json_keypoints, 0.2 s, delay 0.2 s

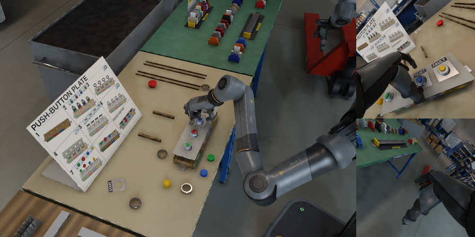R 441 -430 153, 0 0 -100, 58 -82 0, 96, tips 17 -13 122, 29 106 123, 6 107 125, -18 107 121. L 577 293 86, 1 0 -100, -89 -46 -1, 38, tips 17 -9 115, 27 -84 116, 6 -44 66, -13 -42 58. Base. Camera 20 1018 991, 48 -52 -71, -74 -67 0
{"right": {"points": [441.2, -429.3, 272.7, 407.9, -382.2, 152.5, 475.0, -476.9, 152.8], "thumb": [16.9, -12.7, 121.9], "index": [29.1, 106.0, 123.5], "middle": [5.6, 107.0, 124.6], "ring": [-18.0, 106.8, 121.1]}, "left": {"points": [576.3, 293.1, 205.6, 551.6, 279.5, 85.4, 602.9, 306.4, 85.8], "thumb": [17.2, -9.3, 114.9], "index": [27.2, -83.7, 116.4], "middle": [5.6, -43.9, 65.9], "ring": [-13.4, -42.0, 58.5]}, "base": [0.0, 0.0, 0.000]}

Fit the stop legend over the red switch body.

{"right": {"points": [441.3, -429.6, 272.4, 408.0, -382.5, 152.2, 475.1, -477.1, 152.5]}, "left": {"points": [575.9, 292.6, 219.2, 550.4, 278.7, 99.1, 602.7, 306.0, 99.3], "thumb": [17.3, -8.8, 115.3], "index": [26.9, -83.1, 116.0], "middle": [5.6, -44.0, 73.6], "ring": [-13.3, -40.5, 65.4]}}
